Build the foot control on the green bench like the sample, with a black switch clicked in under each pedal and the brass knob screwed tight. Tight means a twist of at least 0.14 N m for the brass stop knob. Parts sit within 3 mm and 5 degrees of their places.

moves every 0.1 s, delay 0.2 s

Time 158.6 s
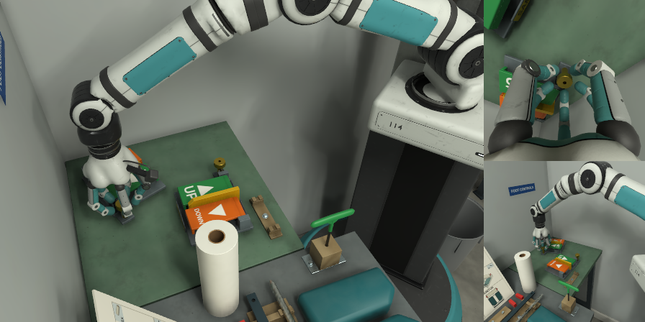C543 R436676406500600500408500460039t500472647i527491647m516522646r484522647l473491646e526568426

R501498500500448500500
R501499500500448500500
R502499500500448500500
R501499500500448500500
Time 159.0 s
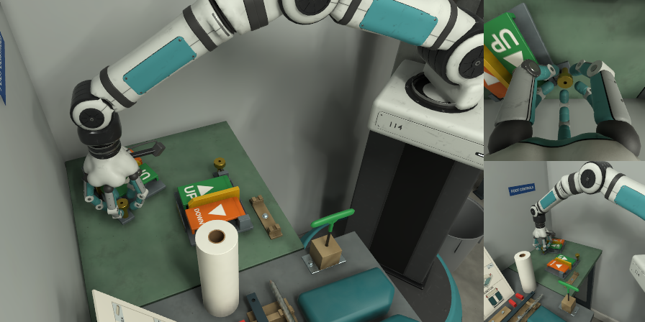C543 R436676406500600500465500406039t500472647i527491647m516522646r484522647l473491646e526568426

R501498500500448501500
R502498500500448501500
R502498500501448500500
R501499501501448500500
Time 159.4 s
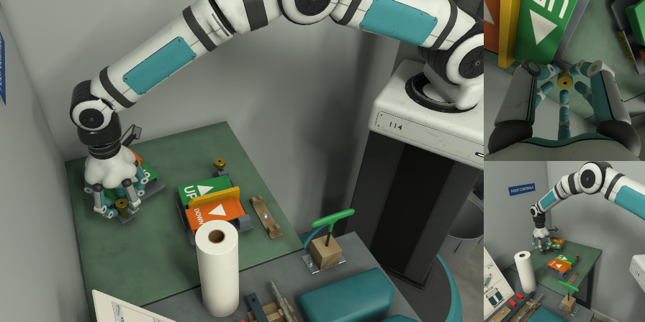C543 R436676406500600500543500410039t500472647i527491647m516522646r484522647l473491646e526568426

R501499500500448500500
R501499500499450500500t500502500i498501500m499499500r501499500l501500500
R501499500500462500500t500505500i495502500m497496500r503496500l504501500
R501500501500476501500t500505500l508503500
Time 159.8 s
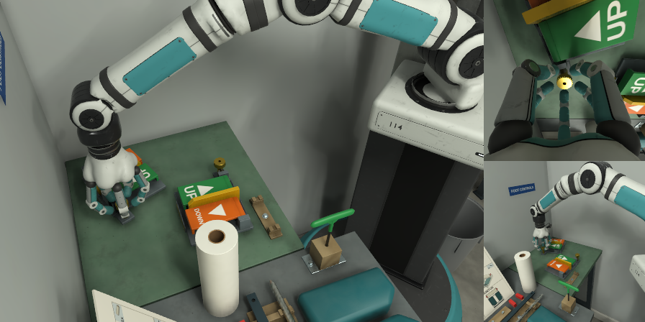C543 R436676406500600500596500473037t500473647i526492647m516522646r484522647l474491646e526568426

R502500500500488501500t500505500i495502500r503496500l504502500
R502499501500498500500t500505500i495502500m497496500r503496500l505502500
R501499500500508500500t500504500i495501500r503496500l504501500
R501501500500518500500t500501499i498500499m500499500r501499499l501500499
